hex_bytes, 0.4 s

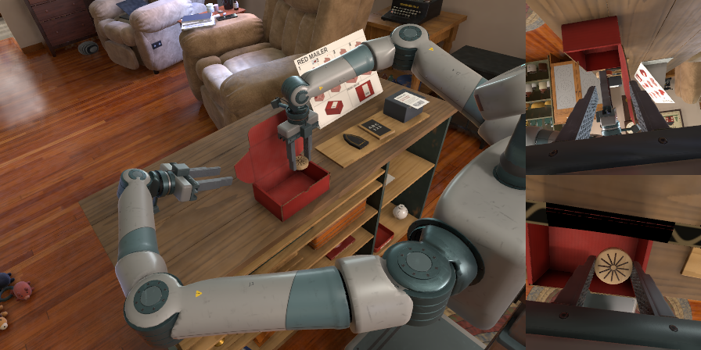R 47 745 888, 1 100 0, 78 -1 63, 55. L -187 659 748, 69 45 57, -63 0 77, 51. Base. Camera 863, -7 66 74, 99 10 0

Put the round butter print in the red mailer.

7F14FFA63800800800A408008008008008008009A9800800800
